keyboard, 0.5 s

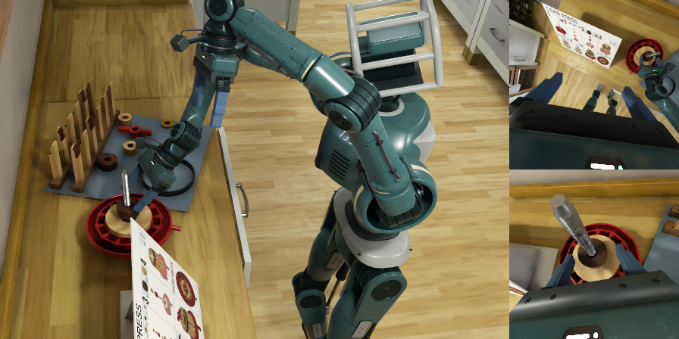R -230 1163 1163, -62 70 -35, -49 1 87, 75. L -42 766 1018, -13 94 -32, -36 26 90, 110. Base. Camera 2239, 5 67 74, 100 -7 0

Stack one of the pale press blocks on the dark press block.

R> a6 f5 w115 e8 x13
